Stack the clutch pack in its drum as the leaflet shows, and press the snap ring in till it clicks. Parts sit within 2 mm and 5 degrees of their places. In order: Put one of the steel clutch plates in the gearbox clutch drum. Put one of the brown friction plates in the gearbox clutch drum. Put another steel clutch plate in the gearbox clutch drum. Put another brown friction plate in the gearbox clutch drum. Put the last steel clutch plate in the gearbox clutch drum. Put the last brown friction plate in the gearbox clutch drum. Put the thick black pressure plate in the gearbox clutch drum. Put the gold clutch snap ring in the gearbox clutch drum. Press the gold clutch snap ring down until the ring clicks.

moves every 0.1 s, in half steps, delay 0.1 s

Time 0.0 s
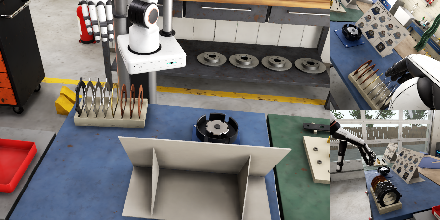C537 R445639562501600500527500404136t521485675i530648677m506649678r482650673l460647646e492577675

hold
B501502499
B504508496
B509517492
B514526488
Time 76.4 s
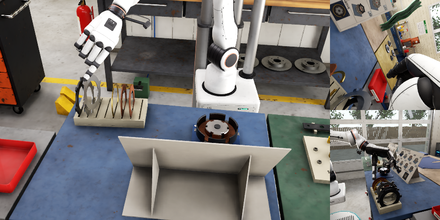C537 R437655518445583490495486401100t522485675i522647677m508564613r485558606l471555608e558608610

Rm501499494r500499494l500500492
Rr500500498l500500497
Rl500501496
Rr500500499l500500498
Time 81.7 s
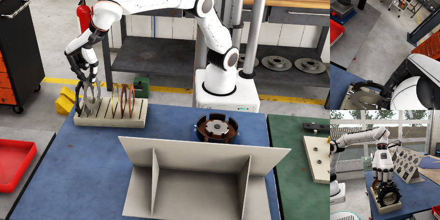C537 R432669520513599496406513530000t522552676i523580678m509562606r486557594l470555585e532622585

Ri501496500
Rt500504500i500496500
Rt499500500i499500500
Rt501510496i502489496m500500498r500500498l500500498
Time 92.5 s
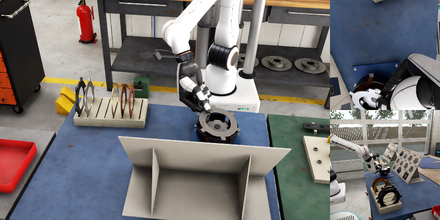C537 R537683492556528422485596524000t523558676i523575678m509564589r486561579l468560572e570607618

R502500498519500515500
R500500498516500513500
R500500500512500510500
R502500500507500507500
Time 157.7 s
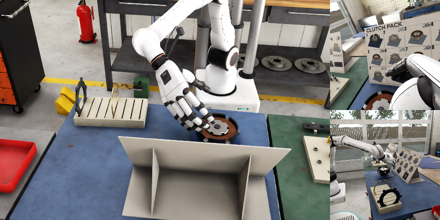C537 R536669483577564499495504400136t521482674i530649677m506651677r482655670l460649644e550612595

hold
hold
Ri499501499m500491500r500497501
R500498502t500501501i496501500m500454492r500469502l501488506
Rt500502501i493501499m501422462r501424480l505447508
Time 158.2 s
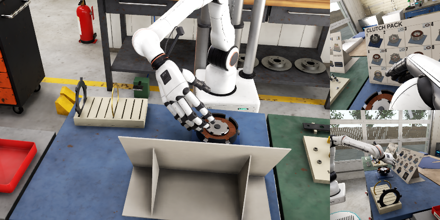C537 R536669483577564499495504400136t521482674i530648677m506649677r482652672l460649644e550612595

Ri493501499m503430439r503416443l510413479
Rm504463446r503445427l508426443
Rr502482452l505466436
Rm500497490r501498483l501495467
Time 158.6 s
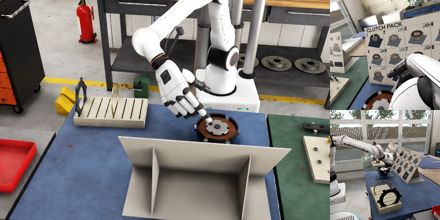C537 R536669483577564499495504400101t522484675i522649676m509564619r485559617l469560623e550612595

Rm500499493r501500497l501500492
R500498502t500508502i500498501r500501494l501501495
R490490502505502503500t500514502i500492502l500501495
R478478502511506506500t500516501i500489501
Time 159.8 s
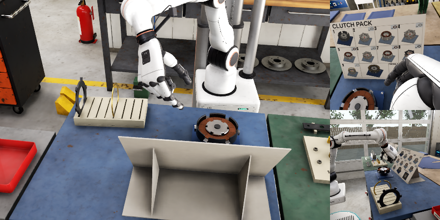C537 R514657483564576505471530409051t522517677i522617678m509562606r486557594l470556585e545615590

R435484511515520516500t500509500i500488500
R433486513515522516500t500509500i500488500
R436488515515522516500t500510500i500487500
R436492517515522516500t500511500i500487500
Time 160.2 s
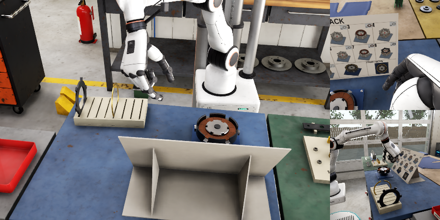C537 R498653485556583504453536419032t522528677i522602678m509561605r486557594l470556585e541618586

R434494519513524516500t499511500i500488500
R435496521511524516500t499512500i500493500
R435496523511522516500t500504499i501494499r500500499
R435500525511522514500t502516495i503482494m500500497r500501497l501500497
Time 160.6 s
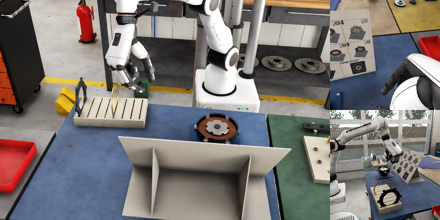C537 R483652489547588503435537433011t521542677i522588679m509561605r486557594l470556585e538620584

R437502527509524515500t500501499i500498499m500501500r500501500l501500500
R436502529509524517500t501509498i501493498m500500498r500500499l500500499
R438504531509524517500t501514496i502489496m500500496r500500496l500501497
R438506531507524515500t502519494i503483494r500500496l501500496
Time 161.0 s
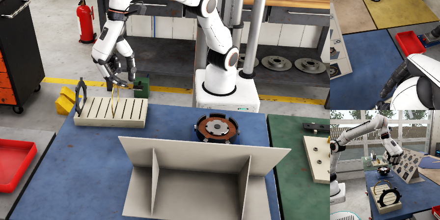C537 R468653494538593501421533449000t522550675i523579676m509562604r486558593l470556584e535621583

R439506534507522515500t499491503i498512504m500500503r500500502l500500502
R439506536507522515500m500500503r500500503l500500503
R443508536505524515500m500500503r500500503l500500503
R441508538505524517500m500500502r500500502
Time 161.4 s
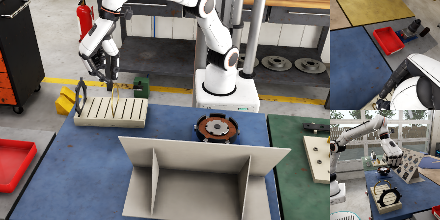C537 R453654501528596500410526466000t522550676i523582678m509562604r486557592l470556583e534622584

R443508538505522517500r500500501
R444510540505522517500
R446512541505522517500
R446512543505522517500
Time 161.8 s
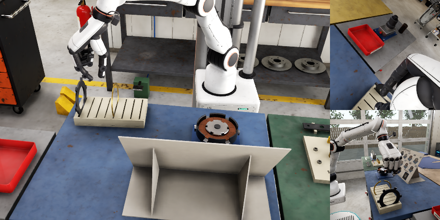C537 R440657509517599499403516483006t522547677i522586678m509562606r486557594l470556584e534621585

R448512543503522518500
R452510540503520516500
R463508533502516514500
R476508524502512510500
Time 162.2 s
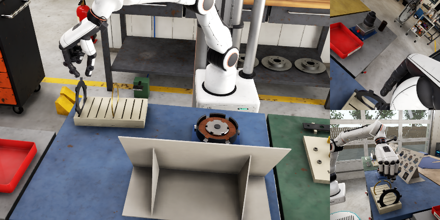C537 R427660518505600499400505500006t522547677i522586678m509562606r486557594l470556584e534620588

R490504514501506506500
R499500504
hold
hold
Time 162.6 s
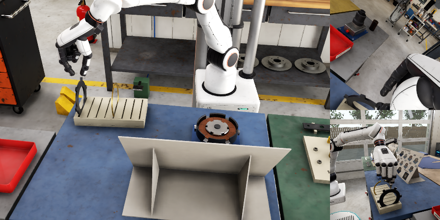C537 R423661521501600500400501506006t522547677i522586678m509562606r486557594l470556584e534620588

hold
hold
R504512499501504506500
R506526499500508510500
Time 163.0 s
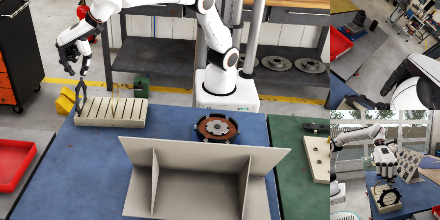C537 R423661521500600500400500506006t522547677i522586678m509562606r486557594l470556584e534620588

R506538499500506510500
R502542502501504506500
R502540500
R500530500
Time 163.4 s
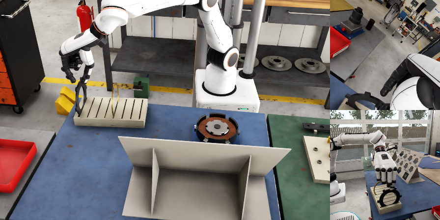C537 R423670521494600501401494510006t522547677i522586678m509562606r486557594l470556584e538618590

R500520502
R503512504
R502504502
hold
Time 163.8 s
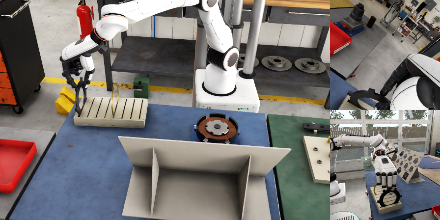C537 R423675521494600501401494511006t522547677i522586678m509562606r486557594l470556584e538618590

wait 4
R502496502
hold
hold
hold
Rt499505500i500494500
hold
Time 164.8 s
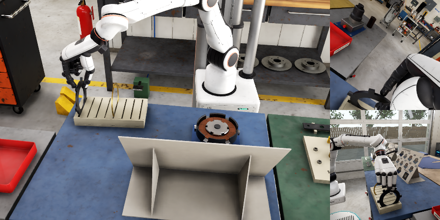C537 R423675521494600501401494510006t522547677i522586678m509562606r486557594l470556584e538618590

Rt500505500i501493500
Rt500505500i501493500
Ri501494500
Rt500502500i500497499
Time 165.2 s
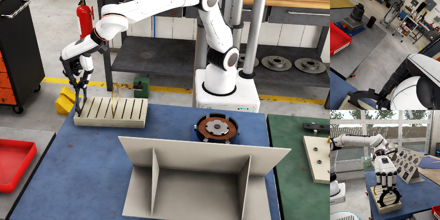C537 R423674521494600501401494510000t521553677i523578679m509562606r486557594l470556584e538618590

Rt502513495i503484494m500500498r500500498l500500499
Rt503528489i505471487m500499495r500500496l501500496
Rt505541481i507464481r500500496
Rm500500495r500500496l501501496
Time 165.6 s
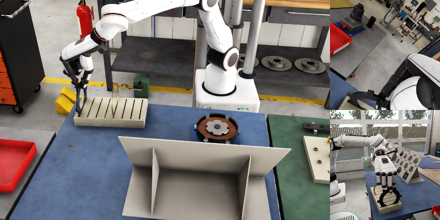C537 R423675521494600501401494511000t522553677i525573679m509561602r486557591l470556582e538618590

Rt505541482i507462480m500500495r500500496l501501496
Ri507461480r500500496
Rm500500496r500501496l500501497
Rt506539483m500500496r500501496l500501497
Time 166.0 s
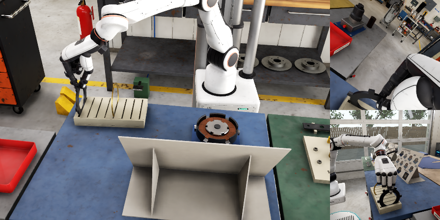C537 R423675521494600501401494511000t521555676i524575679m509561597r486557586l470557577e538618590

hold
R502496502m500500496r499501497l500501497
R502494502
R502488502m500501497r499502498l500501498
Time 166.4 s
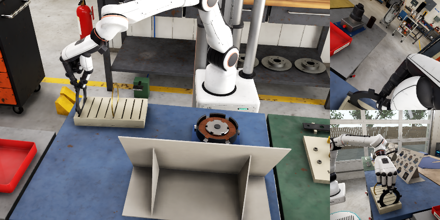C537 R423675521494600501401494511000t521555676i524575679m509561592r486558582l469558574e538618590

R502482502
R502480502m500502499r500502499
R504480501
R504482501
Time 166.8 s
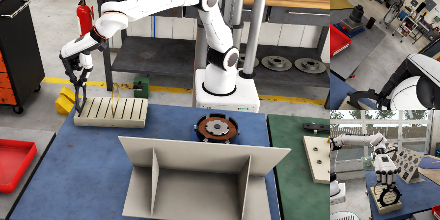C537 R423672521494600501401494511000t521555676i524575679m509563590r486560580l469559572e538618590

hold
hold
hold
R502480502
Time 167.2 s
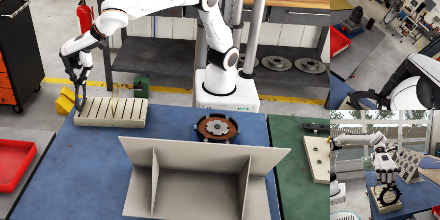C537 R423671520494600501401494511000t521555676i524575679m509564590r486560580l469559572e538618590

R502458502
R503430504
R503410504
R507398503
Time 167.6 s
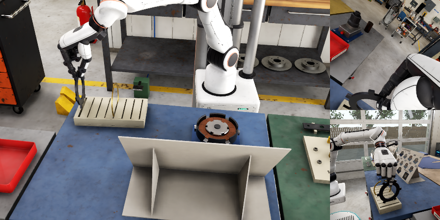C537 R423660521494600501401494511000t521555676i524575679m509564590r486560580l469559572e537618589

R517402503
R549420502
R583446500497502496500
R599464496494506489500
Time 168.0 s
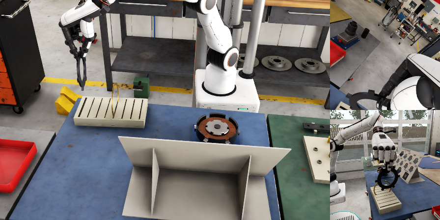C537 R430642521494600500401494511000t521555676i524575679m509564590r486560580l469559572e536619587

R598476494493508483500
R594490493490510475500
R590494493487512470500
R586500492484516464500
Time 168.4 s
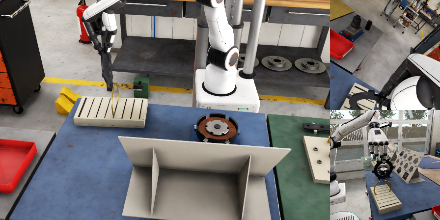C537 R451638519507599492402508518000t521555676i524575679m509564590r486560580l469559572e544615591

R580502491482516462500
R576506492481516461500
R576508494481518459500
R574514492481518459500
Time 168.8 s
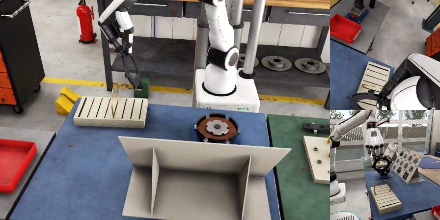C537 R467639516527594479409532525000t520556676i524575679m509564590r486560580l469559572e546614593

R570516493481518459500
R570518493481518459500t508538483m500500499r499501499
R569520491481518459500
R571522490479518459500
